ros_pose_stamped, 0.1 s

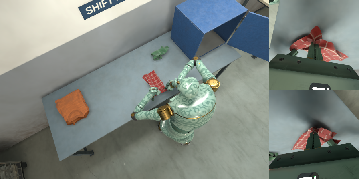R 367 22 45, 32 34 -88, -71 71 1, 2. L 386 125 45, 23 -37 -90, 84 54 -1, 2. Base. Camera -107 479 1547, 39 -9 -92, -47 -87 -11
right_pose: {position: {x: 0.3671, y: 0.0218, z: 0.0455}, orientation: {x: -0.371, y: 0.897, z: 0.098, w: 0.219}}
right_gripper: {position: 0.0015}
left_pose: {position: {x: 0.3858, y: 0.1253, z: 0.0451}, orientation: {x: 0.467, y: 0.855, z: -0.112, w: 0.193}}
left_gripper: {position: 0.0022}
base: {forward: 0.0000, left: 0.0000, turn_left: 0.000}

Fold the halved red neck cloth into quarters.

right_pose: {position: {x: 0.3714, y: 0.0206, z: 0.0360}, orientation: {x: -0.371, y: 0.897, z: 0.097, w: 0.219}}
right_gripper: {position: 0.0000}
left_pose: {position: {x: 0.3902, y: 0.1250, z: 0.0356}, orientation: {x: 0.467, y: 0.856, z: -0.109, w: 0.194}}
left_gripper: {position: 0.0001}
base: {forward: 0.0000, left: 0.0001, turn_left: 0.000}
